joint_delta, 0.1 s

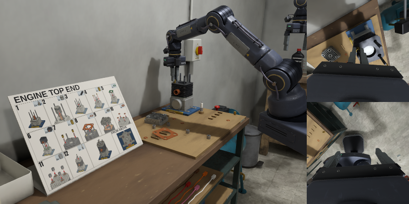R joints -14 5 20 99 -18 88 36, 340 -124 1210, 0 0 -100, 0 -100 0, 110. L joints 23 40 4 58 -20 76 -10, 556 447 1041, 1 -3 -100, 11 -99 3, 11. Torso joints 576. Base. Camera -724 959 1298, 92 -28 -27, -29 -96 0

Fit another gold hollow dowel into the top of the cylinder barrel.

L507501505499510499494489 B500500500
